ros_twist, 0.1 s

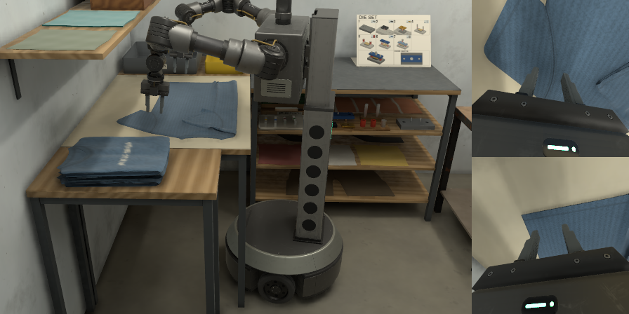R 598 -348 76, 10 2 -100, -98 -18 -10, 45. L 556 143 54, 10 2 -99, -98 -19 -10, 45. Base. Camera -173 1948 803, 18 -87 -45, -98 -21 0

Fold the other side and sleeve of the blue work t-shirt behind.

right_twist: {linear: {x: 0.071, y: 0.015, z: -0.050}, angular: {x: 0.02, y: 0.06, z: 0.00}}
right_gripper: {position: 0.045}
left_twist: {linear: {x: 0.118, y: 0.018, z: -0.046}, angular: {x: -0.04, y: 0.11, z: 0.01}}
left_gripper: {position: 0.045}
cmd_vel: {linear: {x: 0.000, y: 0.000}, angular: {z: 0.00}}
